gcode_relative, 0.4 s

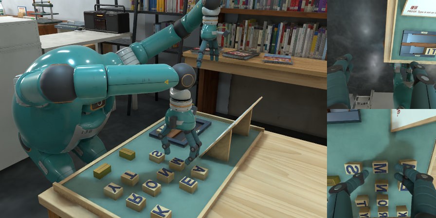R 599 -105 799, 0 -1 -100, 100 1 0, 57, tips 0 -38 145, 12 37 147, -12 37 147. L 464 340 974, 0 0 -100, 0 -100 0, 126, tips 0 75 145, 12 -74 147, -12 -74 147. Base. Camera 953 -725 1242, -51 77 -39, 83 56 1

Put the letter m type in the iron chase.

T1 G91 G1 X-1.1 Y0.0 Z-3.5 A0.0 B0.0 C0.0 S53.3
T1 M100 (thumb) 0.0 3.4 0.0
T1 M100 (index) 0.0 -4.1 0.0
T1 M100 (middle) 0.0 -4.2 0.0
